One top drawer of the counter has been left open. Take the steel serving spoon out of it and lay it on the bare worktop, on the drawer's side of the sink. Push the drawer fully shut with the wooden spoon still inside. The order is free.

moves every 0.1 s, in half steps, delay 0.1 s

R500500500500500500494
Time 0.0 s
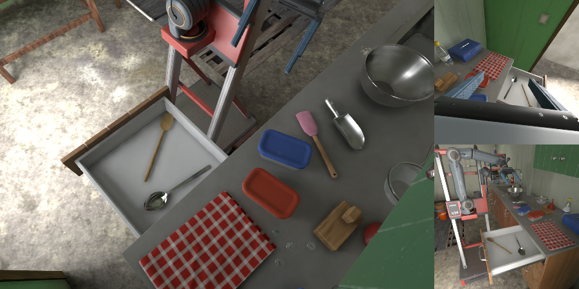C565 R528619362457557431414497551128e476565474

R495512497502502496500
R486530493505506494482
R475552488508512488500
R465574481511518481474
R457588478510520478500
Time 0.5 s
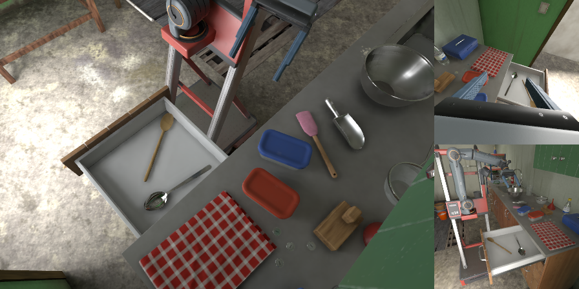C565 R523630359457565438419501558097e478565473

R455594474508518479489
R455596474506516483500
R456596472503514484490
R456594472502510487500
R453592473502508492492
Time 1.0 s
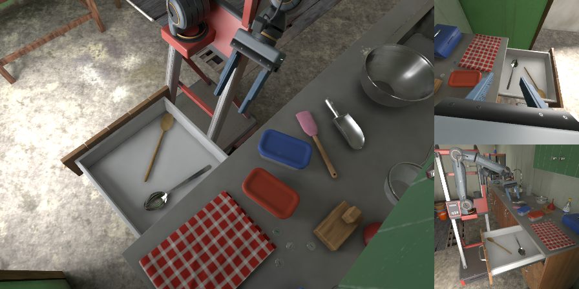C565 R511657352460575448429510570076e482565468

R455592470501504494500
R455590470499502497492
R454590471
R455590470501502498495
R454590471
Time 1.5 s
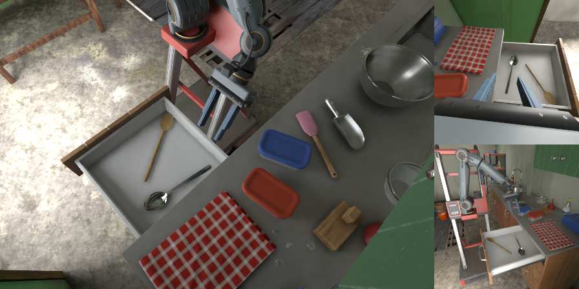C565 R498682343460577450432512572055e488567455

R455592470499502497495
R455592470499504497500
R455592470499504497497
R455590470500504496500
R455590470500504496500
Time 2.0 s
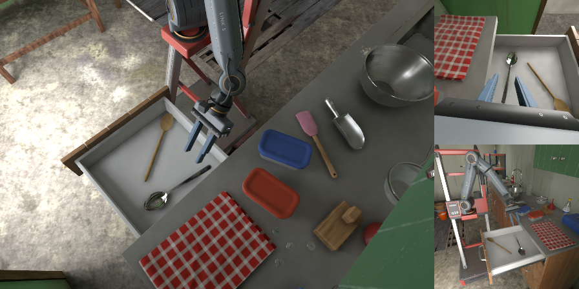C565 R485709334461578452435514575047e492573434

R455590470500506496500
R457586469500506496497
R461576470499504497500
R468564474499502497500
R477546478
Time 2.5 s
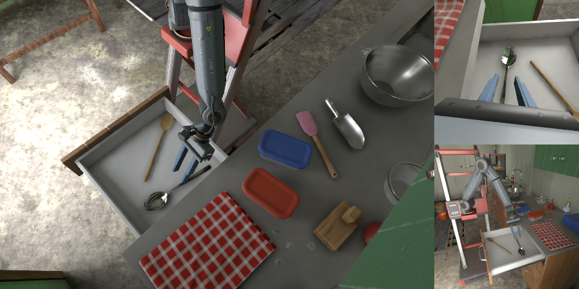C565 R474731326462580454439516577044e491584412

R485530484
R494516490
R497506496
hold
hold
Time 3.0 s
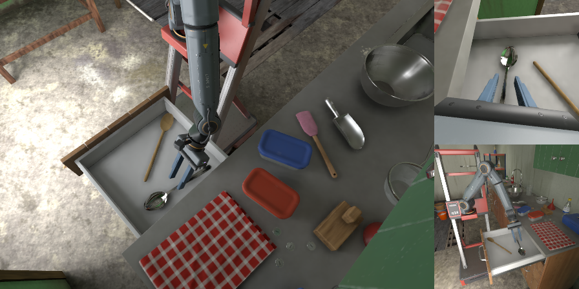C565 R472736323462580453439516577044e490587407

R498500499500500500493
R494510493
R489522486500500500486
R484530482
R484532482500500500482
R488528483
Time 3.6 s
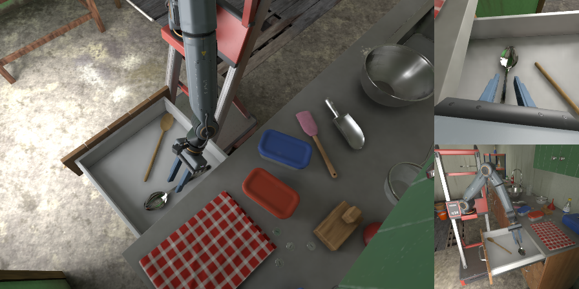C565 R470740321462580454439516577031e490590403

R491518487
R496510494
R498502499
hold
R500498500500500500474
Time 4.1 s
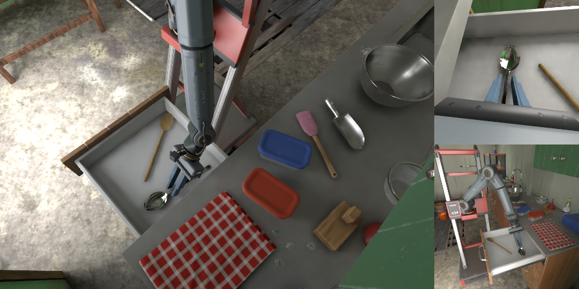C565 R468745318462580454439516577026e489594399

hold
R500500500
hold
hold
hold
hold
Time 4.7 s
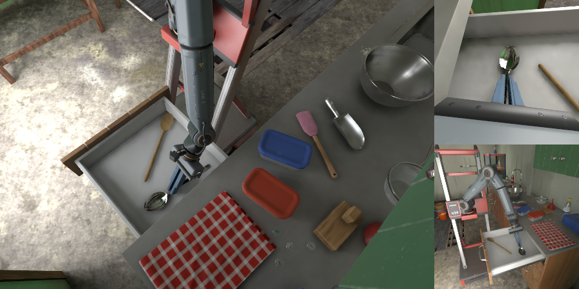C565 R468745318462580454439516577009e489594399

hold
R496484505
R494468508
R494456508
R493454506
R496460505
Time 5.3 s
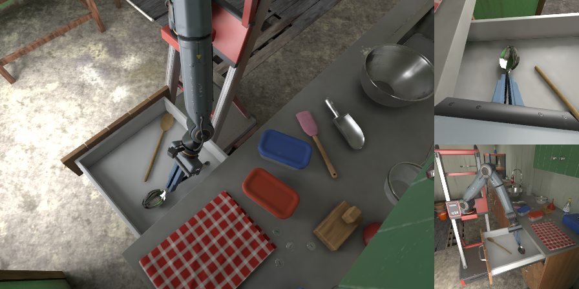C565 R466737319462580454439516577009e487588405

R499474502
R500488500
hold
hold
R505482498
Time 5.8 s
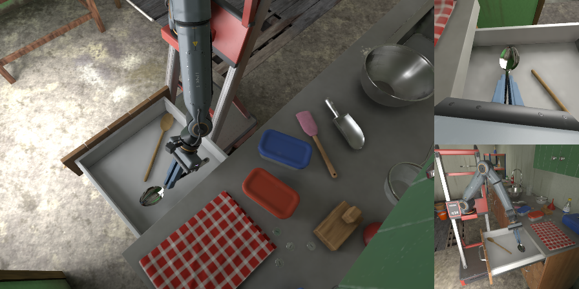C565 R466733320462580454439516577009e487586408

R511460496
R518436495
R525420490
R534412485503500499500
R543412480
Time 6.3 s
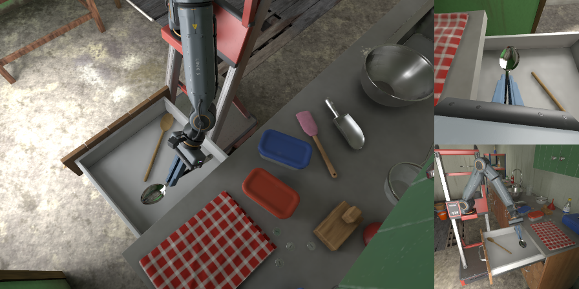C565 R471717318462580454439516577009e488579419

R552416478503502499500
R559422473
R566430467501502498500
R573436464502502496500
R578448462502502496500
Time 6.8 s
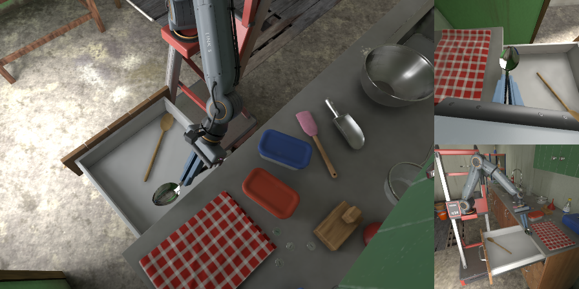C565 R487695311463582456440515579009e493577425

R581458459499502497500
R585466456499502497500
R588472455500504496500
R590478454500504496500
R591482457500502496500
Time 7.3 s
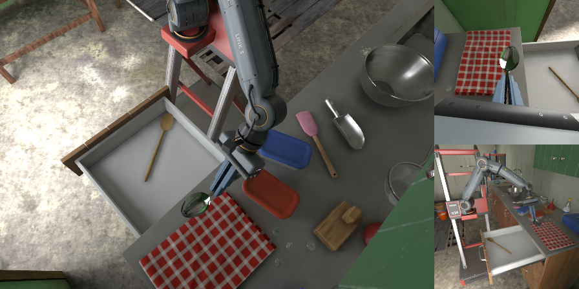C565 R511685299464584459444516581009e502583417

R592484460
R595486463501502498500
R599490469
R598490476498502499500
R599492483
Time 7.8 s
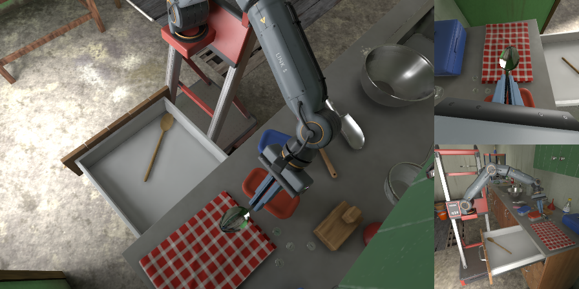C565 R535682290465585460446516582009e513593408

R600498490499500502500
R600502499498500504500
R600504508498500504500
R598506518497498505500
R597512524499498506500
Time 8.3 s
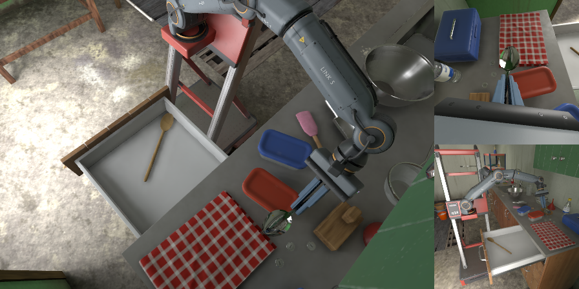C565 R563681289463584460446516583009e529607402

R596514530499498506500
R593520533497500505500
R587522541497504505500
R581530545497508505500
R566540551496512503500
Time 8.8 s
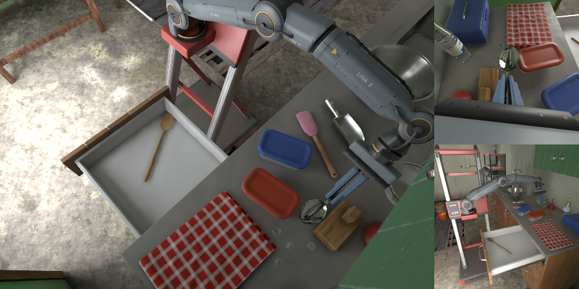C565 R589686298458581459446514583009e546624403

R549548556497518501500
R531548552498520499500
R518548542498516499500
R504536524498510499500
R500526509
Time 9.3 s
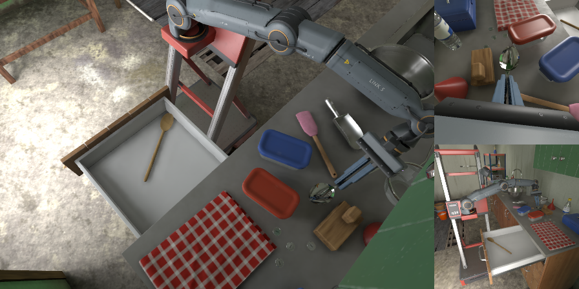C565 R601698312451580464459516590009e556637406

R499512502
hold
hold
hold
hold
R495512496500502500500
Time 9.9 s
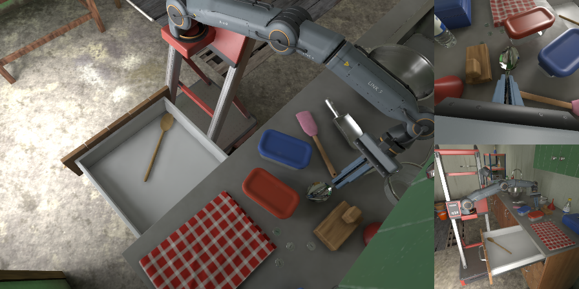C565 R601702313451580465460516590009e556637406

R490524493
R488528492
R492520494501500498500
R495518496
R496512498
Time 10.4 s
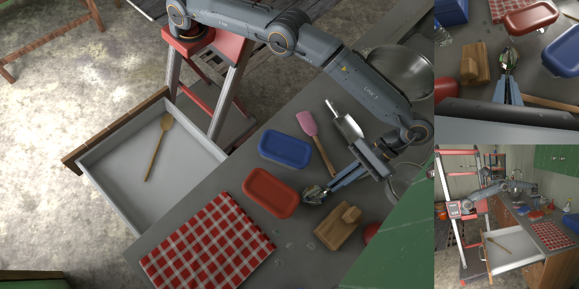C565 R599708311451580466461516591009e555638405

R500506500
hold
hold
R500500500
hold
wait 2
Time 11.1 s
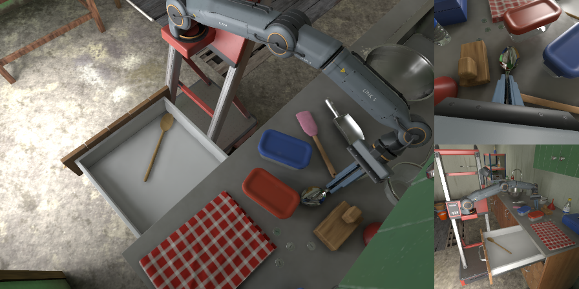C565 R599709311451580465461516591009e555639405

R500500500500500500514
hold
hold
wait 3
R499494502
R502478505
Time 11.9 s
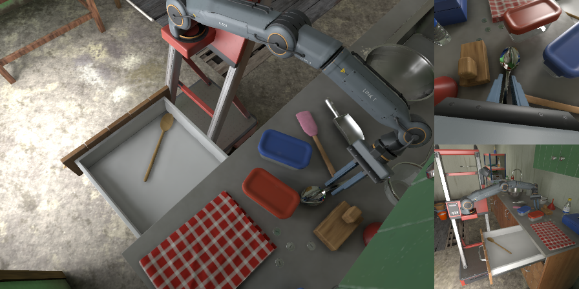C565 R599709311451580465461516591023e556639405

R493460506502500501500
R463446498505500504500
R432444490508500506497
R414450486508502506500
R405458481506502505500
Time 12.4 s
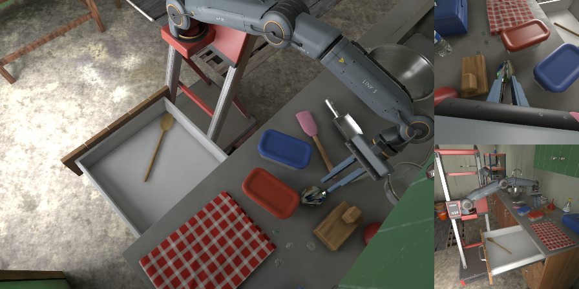C565 R587695310448580469461510592023e548626404

R402462478507500503500
R401464480506502501500
R401464480504502500500
R403464481502502501497
R403466481502502501500
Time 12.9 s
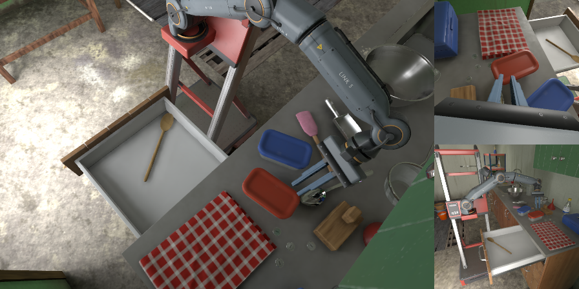C565 R559685304447580473462505592017e533609404

R401468484504500500500
R399472490
R398476496502498501497
R395480501504496502500
R395484506504496502500
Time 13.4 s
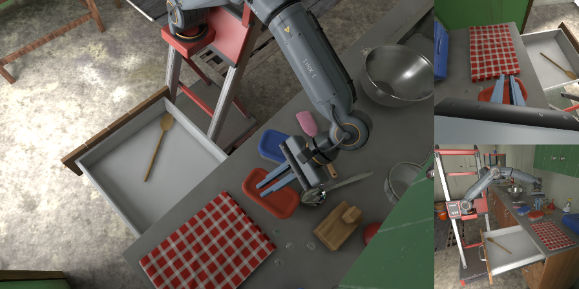C565 R531678301447581475460502592014e517595407

R395488512504494502500
R397492517504494500500
R398496523504492500500
R399502527504492502497
R400504534504492502500
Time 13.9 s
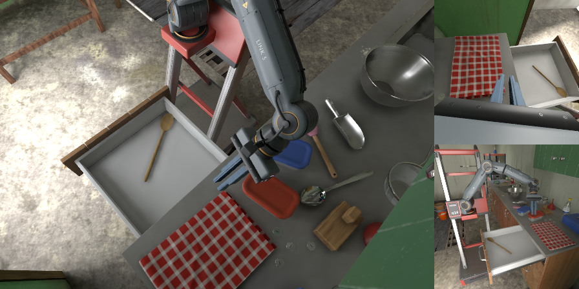C565 R502677306448582474454499589014e502583416

R402510538504490500496
R405512541504490500500
R406516544504490502500
R409518548504490502500
R410520550503492499500
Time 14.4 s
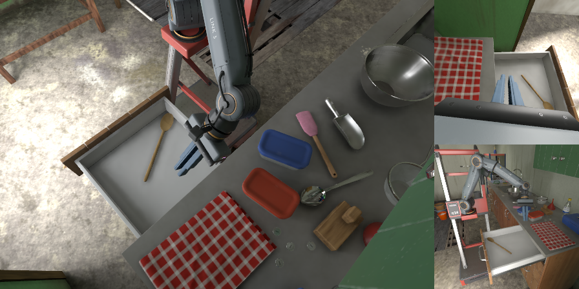C565 R477680316450582472446496584010e492576426

R412520551503492499500
R412520551503492499503
R410522550503494499503
R410522550501496498503
R412520549501496498503
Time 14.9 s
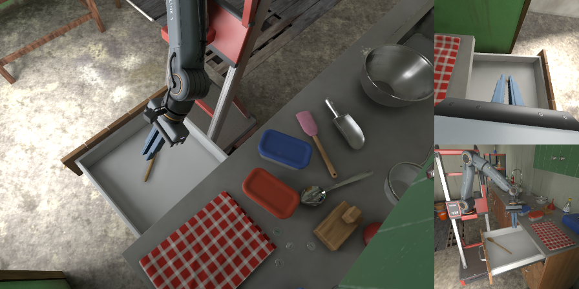C565 R450687331454584470440495580011e481570440

R412520551500496500497
R410522550498498499500
R411524548498498499500
R411524548498498499500
R411526548498496499500
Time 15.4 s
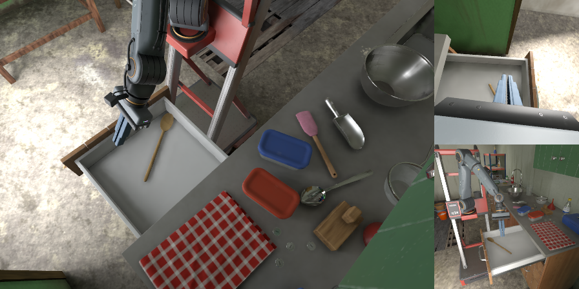C565 R427693343456584468437497578005e476568446

R411528548497496501500
R412532547497494501500
R413534543498492499504
R415540539496490500495
R418548537496484500500
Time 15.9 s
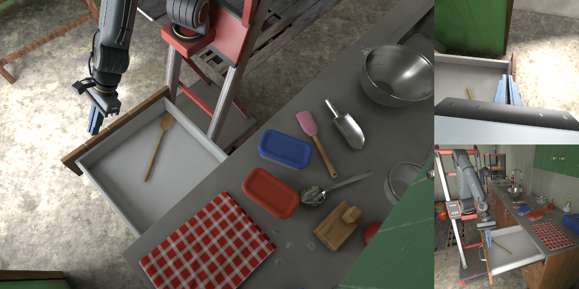C565 R400704357459583462431500573005e466569447

R427554532495478497500
R439556522494476495500
R453560515494474493500
R469572505494476493500
R483586499494484495500
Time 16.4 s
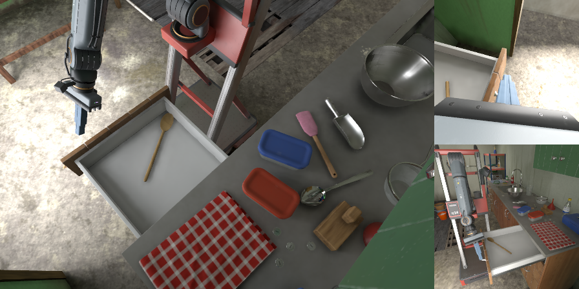C565 R385719363473583451418506557000e451574441

R494582493496492498500
R502568492
R506548492499498502500
R504530495501500503500
R504514497
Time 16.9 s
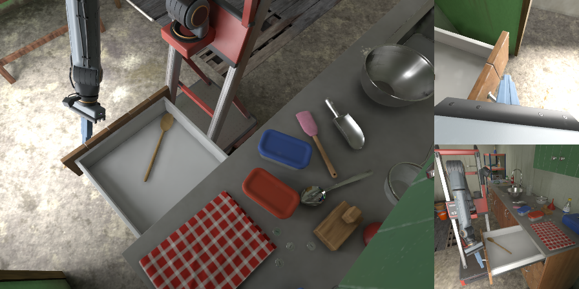C565 R384738361477582447414509551000e435584430

hold
hold
R511498490
R523496480500498500500
R529496472499496502500
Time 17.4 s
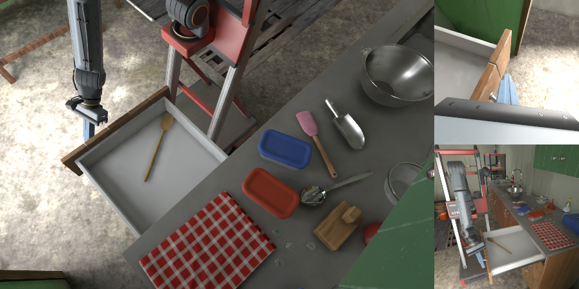C565 R387739359476582448415508551000e435585428

R533498467497494501500
R548498450496486503500
R559500435494478504500
R569500424493474506500
R573502420493474506500
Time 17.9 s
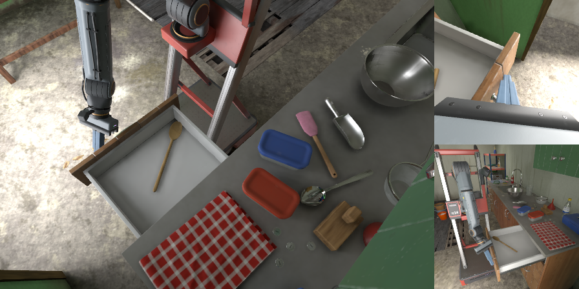C565 R401738343482579442408506538000e441587420

R576502419491472505500
R576502419489472504500
R575502421490472502500
R576502419492472503500
R575500421490474502500
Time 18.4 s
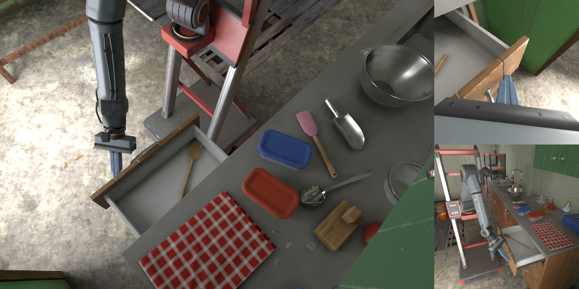C565 R420739323494574433401505514000e446590411

R576500419490474502500
R575502421490472502500
R577502421488472501500
R576500423489474499500
R577500421489474499500
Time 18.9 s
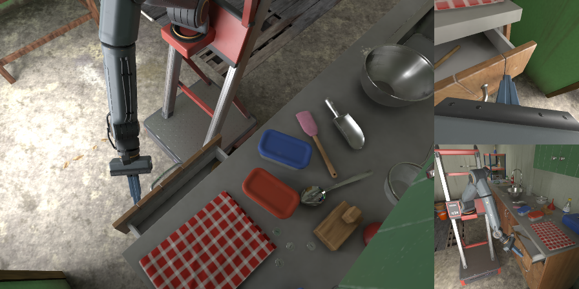C565 R442739301511568427401503488000e452597400

R570500427491474500500
R561500436492478498500
R549500448494486499500
R539500459496492498500
R529498472
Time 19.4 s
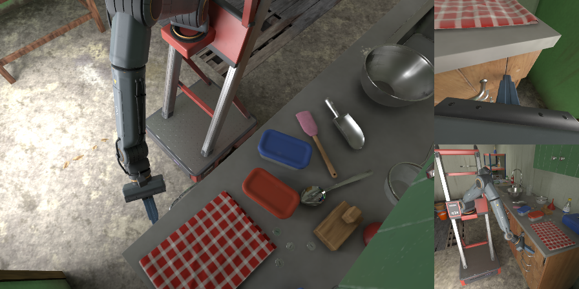C565 R460740283525563427405502469000e457606391

R518498480
R513500486
R509502491
R505500494
hold
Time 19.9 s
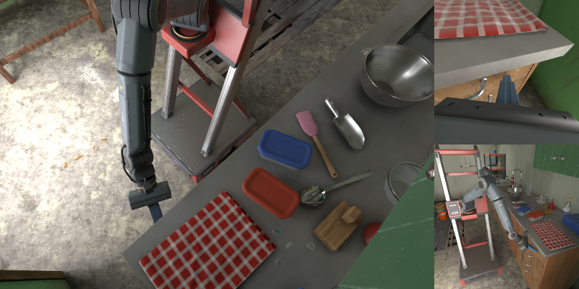C565 R464740279526563426405502469000e460608389

hold
hold
R490492511500500500510
R478484523500500500522
R466474535
R457468544500500500540
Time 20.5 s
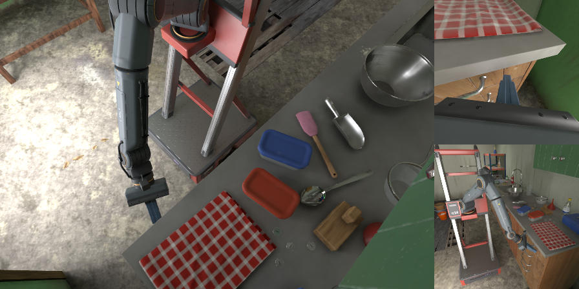C565 R460736283526563426405502469014e457604392

R455460549500500500540
R456458546500500500540
R462464537500500500534
R470472530500500500526
R479480521
